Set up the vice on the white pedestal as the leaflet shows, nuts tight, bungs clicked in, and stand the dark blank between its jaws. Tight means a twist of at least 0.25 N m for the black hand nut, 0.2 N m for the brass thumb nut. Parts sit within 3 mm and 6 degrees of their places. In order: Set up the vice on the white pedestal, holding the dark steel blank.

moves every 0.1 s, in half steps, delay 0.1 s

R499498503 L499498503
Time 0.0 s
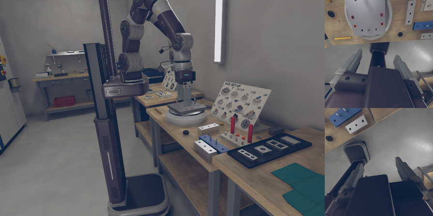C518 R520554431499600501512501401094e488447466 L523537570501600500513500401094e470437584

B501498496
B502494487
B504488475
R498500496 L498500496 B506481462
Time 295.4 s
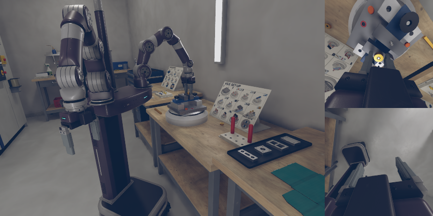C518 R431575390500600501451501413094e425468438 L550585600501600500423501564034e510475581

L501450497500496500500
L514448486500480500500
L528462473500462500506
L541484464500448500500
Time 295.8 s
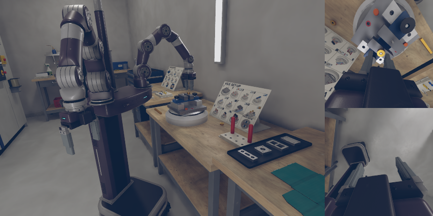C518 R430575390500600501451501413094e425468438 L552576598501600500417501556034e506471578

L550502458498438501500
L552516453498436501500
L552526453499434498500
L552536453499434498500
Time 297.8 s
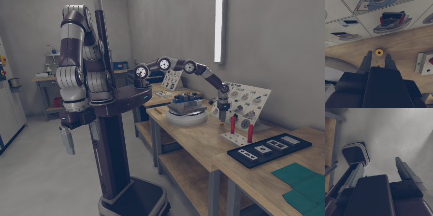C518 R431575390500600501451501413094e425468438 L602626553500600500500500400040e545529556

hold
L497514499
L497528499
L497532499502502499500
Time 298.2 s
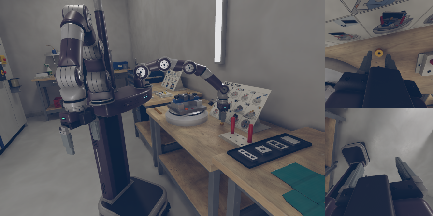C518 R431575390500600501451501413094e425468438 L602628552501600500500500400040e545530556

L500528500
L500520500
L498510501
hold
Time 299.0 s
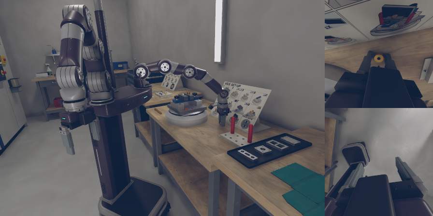C518 R431575390500600501451501413094e425468438 L602634552501600501499501400040e545537555

hold
hold
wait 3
L495472504
L492448506500496500500
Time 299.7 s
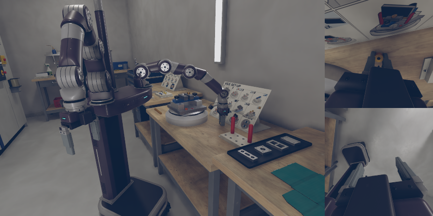C518 R431575390500600501451501413094e425468438 L602634552501600501499501400024e545537555

L481436512498476501500
L467438520498452501500
L454436530498434501500
L445436535501424502500
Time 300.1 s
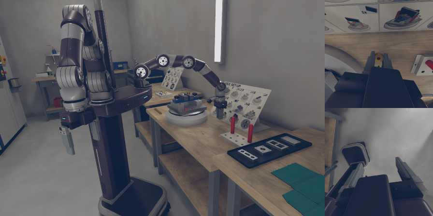C518 R431575390500600501451501413094e425468438 L597621556502600500523500403024e544522557

L444438536499420503500
L447444535499418503500
L447446535499418503500
L445444535501418502500
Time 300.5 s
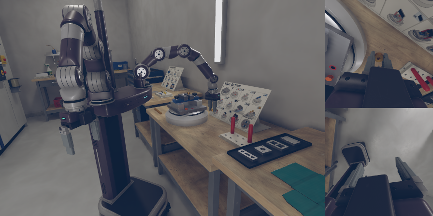C518 R431575390500600501451501413094e425468438 L586609563502600500573499432024e537504561

L445442535501420502500
L445442535499420503500
L444442538499418503500
L444440538500418500500
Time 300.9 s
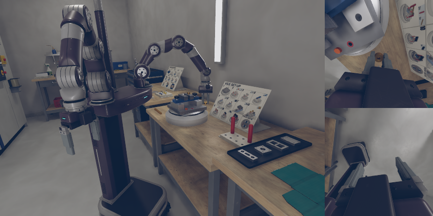C518 R431575390500600501451501413094e425468438 L575597571501600500599499485024e529490565

L444440536500420500500
L444440536499418503500
L445446535499418503500
L448454537499418503500
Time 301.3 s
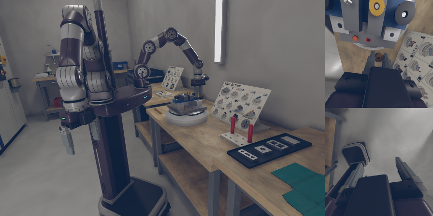C518 R431575390500600501451501413094e425468438 L564584578502600500590498543024e517478569

L446466537501420502500
L444476538501418502500
L444486536501418502500
L444492536498418501500
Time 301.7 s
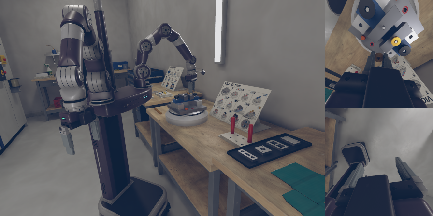C518 R431575390500600501451501413094e425468438 L552578586502600500550499587024e507471572

L444500538498420501500
L448506537501424502500
L458508528501436502500
L469506519501454502500
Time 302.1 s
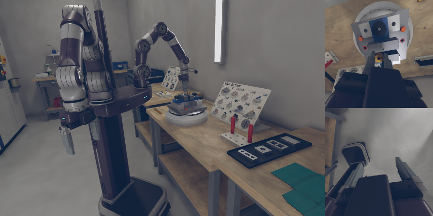C518 R431575390500600501451501413094e425468438 L541578594502600500495500600024e501468575

L483502511501474502500
L493500505
hold
hold
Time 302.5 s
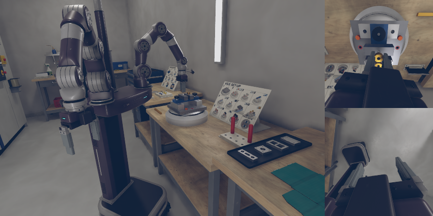C518 R431575390500600501451501413094e425468438 L538579596501600500479500598024e499468576

L500500500
L498504501
L498508501
L498510501
L498508501
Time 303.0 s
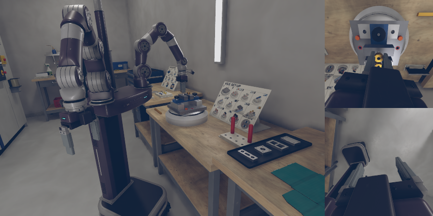C518 R431575390500600501451501413094e425468438 L538580596501600500479500598024e500468577

L498508501
L498508501
L500510500
L498510501
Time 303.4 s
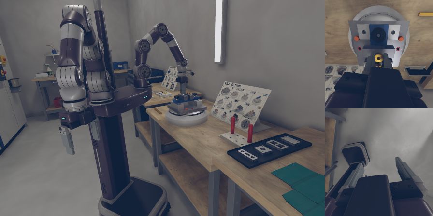C518 R431575390500600501451501413094e425468438 L538582596501600500479500598024e501469577

L498508501
L498498501
hold
hold
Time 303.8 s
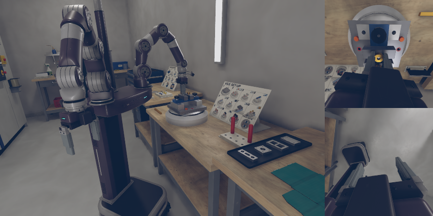C518 R431575390500600501451501413094e425468438 L538584595501600500479500598024e502470578

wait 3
L498498501500546500500
L498498501500592500500
L498498501500612500500
L498498501500612500500
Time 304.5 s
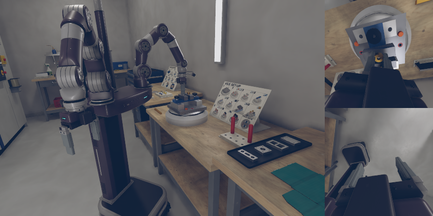C518 R431575390500600501451501413094e425468438 L538584595501600500513499599024e502470578

L498498501500612500500
L498498501500612500500
L496498502501612502500
L496498502501612502500
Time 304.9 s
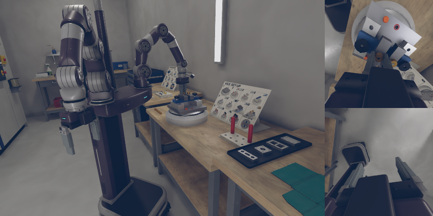C518 R431575390500600501451501413094e425468438 L538584595501600500582499557024e502470578

L496498502500612500500
L496498502500612500500
L496498502501612502500
L499498503500612500500
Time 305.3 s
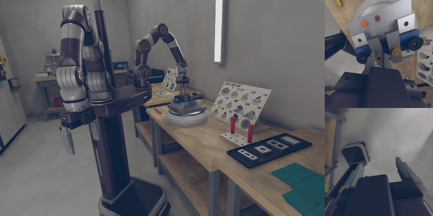C518 R431575390500600501451501413094e425468438 L538584595501600500597499477024e502470578

L499498503500612500500
L499498503500612500500
L499498503500612500500
L499498503500612500500
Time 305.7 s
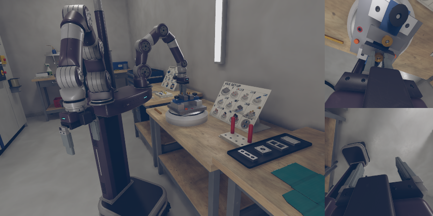C518 R431575390500600501451501413094e425468438 L538584595501600500549500413024e502470578

L499498503500612500500
L499498503500612500500
L499498503500614500500
L499500503500614500500
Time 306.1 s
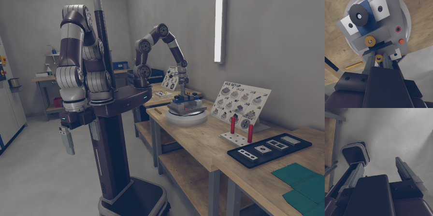C518 R431575390500600501451501413094e425468438 L538584595500600500469500405024e502470578

L499500503500612500500
L499500503500612500500
L499500503500612500500
L498500501500612500500
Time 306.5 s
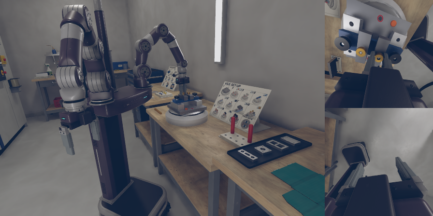C518 R431575390500600501451501413094e425468438 L538584595500600500408500460024e502470578

L498500501500612500500
L498500501500612500500
L498500501500612500500
L498500501500604500500
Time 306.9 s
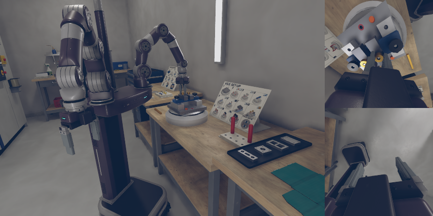C518 R431575390500600501451501413094e425468438 L538584595500600500409500541024e502470578

L498500501500566500500
L498498501500524500500
hold
hold
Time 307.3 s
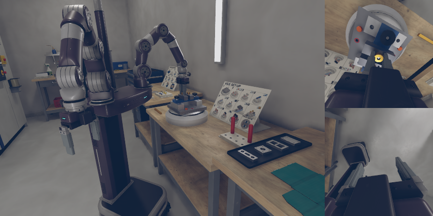C518 R431575390500600501451501413094e425468438 L538584595500600500440500580024e502470578

L498500501500500500510
hold
hold
hold
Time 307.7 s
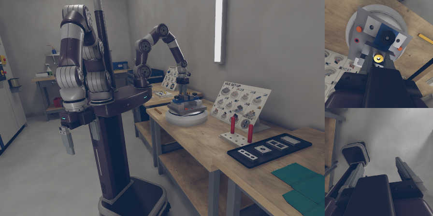C518 R431575390500600501451501413094e425468438 L538584595500600500440500580034e502470578

L501498502500474500500
L499498503500426500500
L498498501500392500500
L498500501500380500500
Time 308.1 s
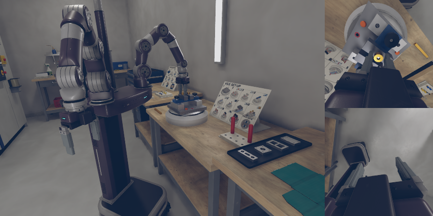C518 R431575390500600501451501413094e425468438 L538584596500600500416500554034e502470578

L500500500500378500500
L500500500500378500500
L500498500500380500500
L498498501500380500500
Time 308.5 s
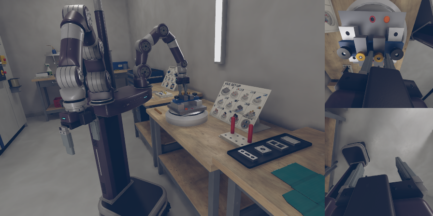C518 R431575390500600501451501413094e425468438 L538584596500600500405501467034e502470578

L498498501500380500500
L498500501500380500500
L500500500500380500500
L500500500500380500500
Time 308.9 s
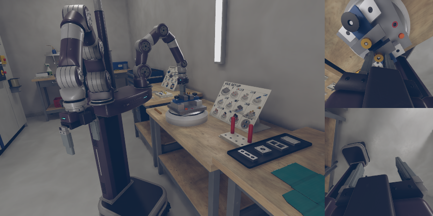C518 R431575390500600501451501413094e425468438 L538584596501600501466501406034e502470578

L500498500500380500500
L498498501500380500500
L498498501500380500500
L498500501500380500500
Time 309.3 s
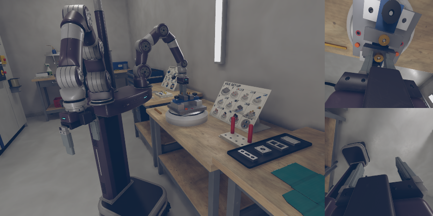C518 R431575390500600501451501413094e425468438 L538584596500600501553501415034e502470578

L500500500500380500500
L500500500499380498500
L498498501499380498500
L498498501500380500500
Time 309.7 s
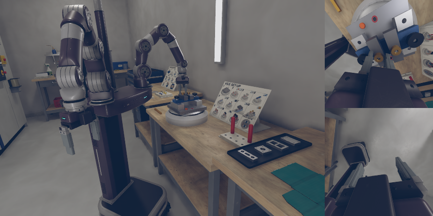C518 R431575390500600501451501413094e425468438 L538584595500600500599500488034e502470578

L500498500500380500500
L500500500500380500500
L498500501500406500466
L499500503500454500500
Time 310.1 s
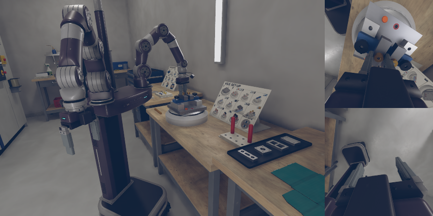C518 R431575390500600501451501413094e425468438 L538584595500600500573500569034e502470578

hold
hold
L498498501500528500500
L498498501500574500500
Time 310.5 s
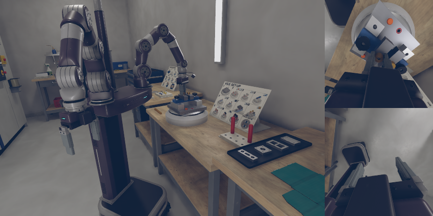C518 R431575390500600501451501413094e425468438 L538584596500600500566500575024e503470578

L498498501500608500500
L498498501500620500500
L498498501500620500500
L498498501500620500500
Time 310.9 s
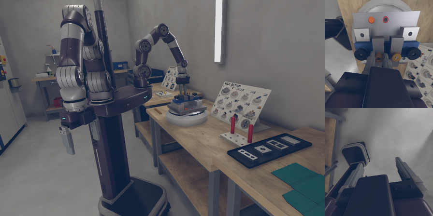C518 R431575390500600501451501413094e425468438 L538584596500600501600500507024e502470578

L498498501500620500500
L498498501500620500500
L498498501500620500500
L498498501500620500500
